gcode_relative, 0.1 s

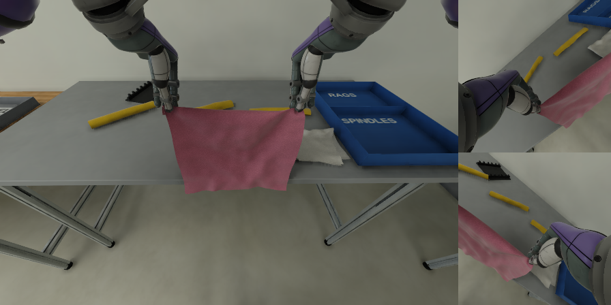R 484 -137 1077, -13 -1 -99, 99 8 -13, 0, tips 14 41 125, 22 50 126, 4 47 125, -13 47 122. L 485 117 1077, -13 1 -99, -99 10 13, 0, tips 14 -39 126, 21 -51 126, 3 -49 126, -13 -47 122. Base. Head 0 46. Camera 186 0 1242, 70 0 -72, 0 -100 0

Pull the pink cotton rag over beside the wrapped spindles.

T1 G91 G1 X10.5 Y-0.2 Z-6.1 A-0.3 B-0.5 C0.1 S0.0
T2 G91 G1 X9.8 Y-0.2 Z-5.7
